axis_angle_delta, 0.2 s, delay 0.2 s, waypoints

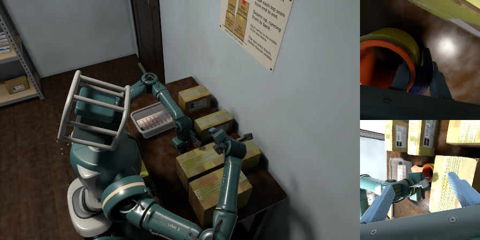R 465 -115 1034, 19 73 -65, 31 -68 -67, 90. L 386 58 787, -2 0 -100, -97 -22 2, 28. Base. Camera 43 -683 1895, 28 63 -73, 91 -42 -2

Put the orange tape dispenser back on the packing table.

right position: 0.0 0.0 0.0
left position: 0.0 0.0 -1.1; rotation: -0.31 -0.95 0.10 0.3; gripper: 0.0
base: 0.1 0.0 0.0
